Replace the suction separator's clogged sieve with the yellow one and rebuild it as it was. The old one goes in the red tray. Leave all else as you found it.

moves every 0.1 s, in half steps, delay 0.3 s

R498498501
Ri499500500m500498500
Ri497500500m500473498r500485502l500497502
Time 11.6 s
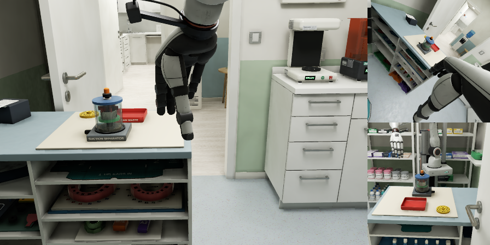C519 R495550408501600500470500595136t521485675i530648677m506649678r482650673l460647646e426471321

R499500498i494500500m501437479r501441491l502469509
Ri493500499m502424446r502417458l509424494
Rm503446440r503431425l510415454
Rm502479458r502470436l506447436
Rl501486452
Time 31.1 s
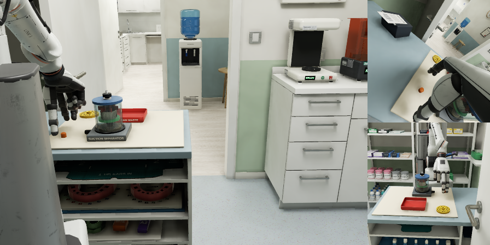C519 R397585507500600500496500600136t521485675i533642679m508647678r486558593l470556584e422484380

R502460499500502500500t500516501i500492499m500488500
R513440501500508500500t500511500m500488500
R525430501500516500500t500510500i501491500m500488500
R538428504500526500500t500512500i500488500m500488500
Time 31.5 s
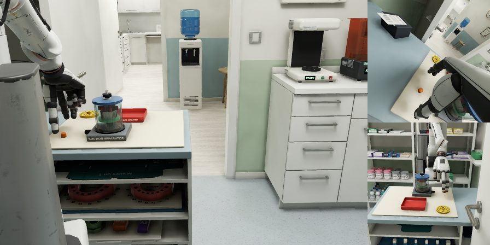C519 R397582507500600500496500600124t522495677i533640679m509642678r486558593l470556584e422484379

R549438505500532500500t500513500i500488500m500488500
R552448507499534498500t500510500i500490500m500488500
R553452506499534498500t500509500i500489500m500488500
R551460505499534498500t500509500i500488500m500488500
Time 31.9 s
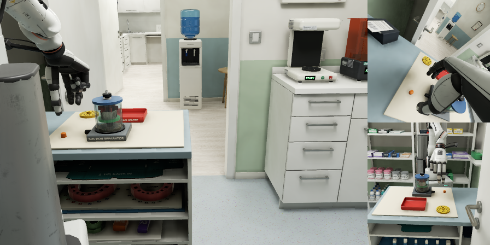C519 R404568507499600500512500599095t522510677i533626678m509626678r486558593l470556584e423484375

R551468505498534499500t500509500i500488500m500488500
R552478507498534499500t500509500i500488500m500488500
R553484506499534498500t500509500i500488500m500488500
R553488504499534496500t500509500i500494500m500495500
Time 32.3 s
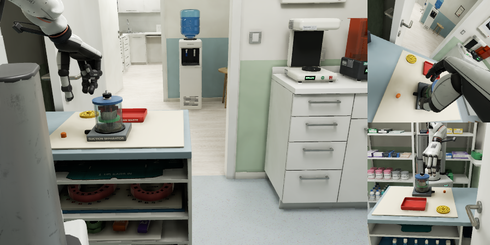C519 R415558508499600501537500593068t522522677i533612678m508611678r486558593l470556584e423485374

R553488504499534496500t500503500i500495500m501496500
R549490505499532498500t500504500
R545490504499530498500t500503499i500496499m500496499
R536494503499524498500t500502500i500499500m500499500
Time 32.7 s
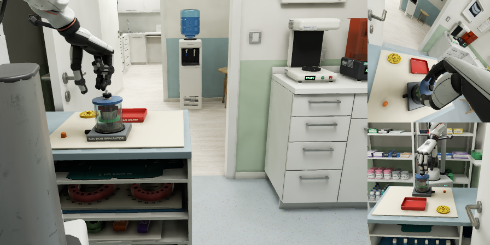C519 R426554510499600500560500580045t522533677i533599678m508599678r486558593l470556584e422484377

R524496504499516498500m500501500
R513498501499508498500i500501500
Rm500501500
hold
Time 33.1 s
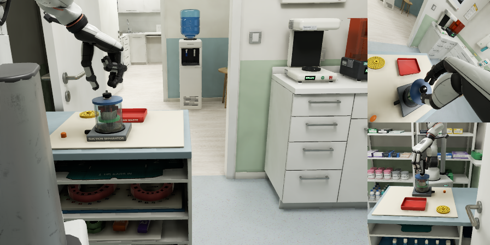C519 R435552510499600501574500567039t522536677i533596678m509596678r486558593l470556584e421484381

hold
hold
hold
hold
R502518499
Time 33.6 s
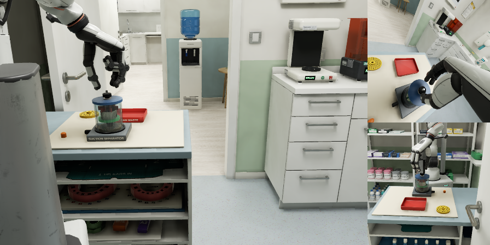C519 R436552511500600500576500565040t522536677i533597678m509597678r486558593l470556584e421484383

R502536499
R499536498
R499526498
R499512498500500500500
hold
